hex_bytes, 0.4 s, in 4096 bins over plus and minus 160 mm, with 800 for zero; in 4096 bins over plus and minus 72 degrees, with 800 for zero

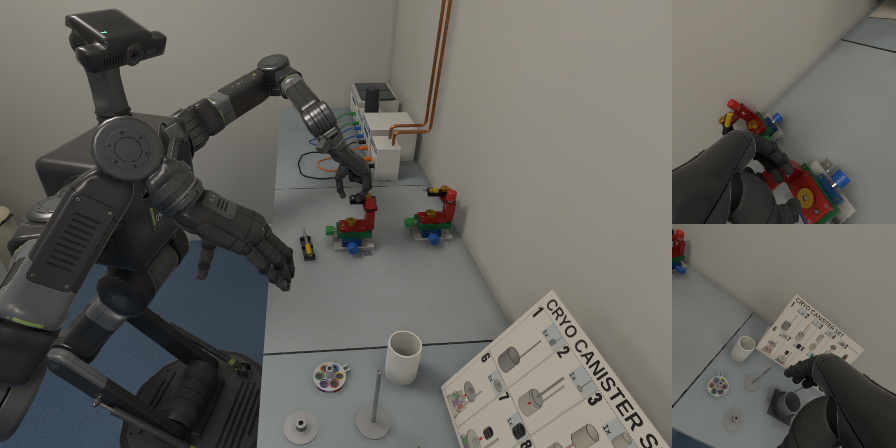R -123 388 437, 0 100 0, 100 0 3, 96, tips 15 -12 123, 21 106 124, 4 106 125, -13 107 122, -28 104 102. L 49 572 962, -10 100 0, -99 -10 5, 25, tips 15 -28 123, 23 -69 125, 6 -67 124, -10 -40 66, -21 -39 59. Base. Camera 746, 1 57 82, 100 -2 0

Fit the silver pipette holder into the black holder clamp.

7FB7FC8008008008000008008008008008008008008008008008008008008008009C7BB7B597048366FBB557ED8B78318007CC8178007B081E80180381A7FA80081A800800800
